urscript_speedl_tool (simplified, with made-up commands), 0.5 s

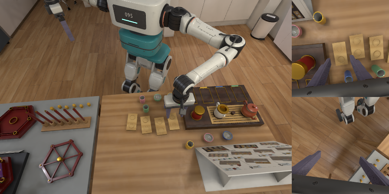R -475 483 790, 0 100 0, 52 0 -86, 128. L 131 694 341, 1 100 0, -100 1 -10, 63. Base. Camera 783, -3 83 55, 100 3 0

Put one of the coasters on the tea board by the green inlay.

right: speedl(in_tool([0.000, 0.000, 0.000, 0.00, 0.00, 0.00]), a=5)
right: rq_move(0)
left: speedl(in_tool([0.001, 0.000, 0.090, 0.00, 0.00, 0.00]), a=5)
left: rq_move(129)
set_base([0.000, 0.000, 0.000])
